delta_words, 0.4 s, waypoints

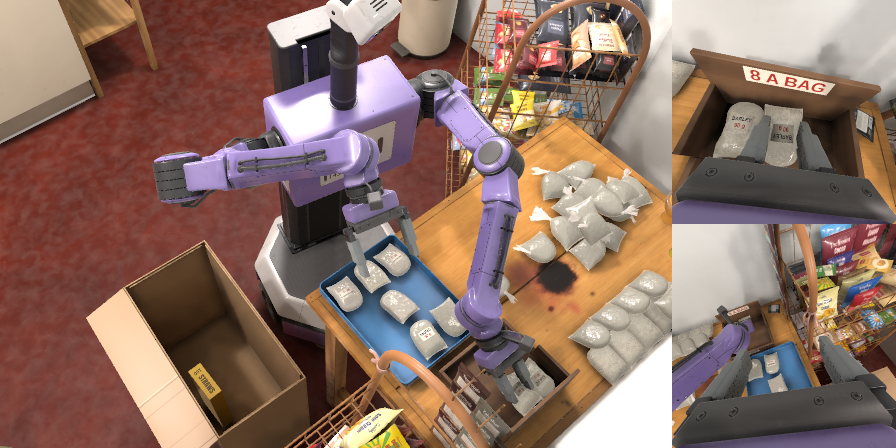R 107 1081 604, 33 67 -67, -90 0 -44, 94. L 397 1365 449, 47 66 -58, -78 0 -63, 38. Base. Camera 2178, 1 85 53, 100 -1 0

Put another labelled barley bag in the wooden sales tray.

R away 1 L right 6 down 15 away 5 tipnear 1 open 15
